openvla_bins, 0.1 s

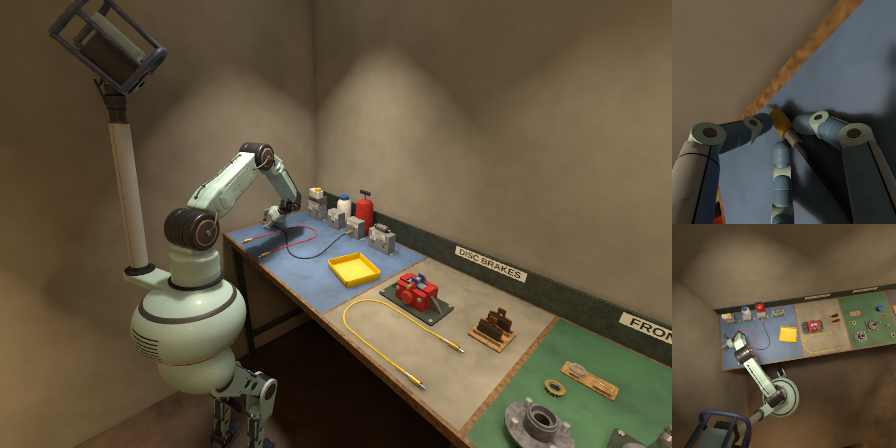R -361 -7 1648, -64 41 65, 53 85 -1, 24, tips 0 -21 147, 16 9 146, -19 8 146. Base. Camera 1534, 0 -91 -41

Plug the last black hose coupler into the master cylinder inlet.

128 128 128 128 128 128 15 128 131 127 124 125 126 132 125 126 128 128 128
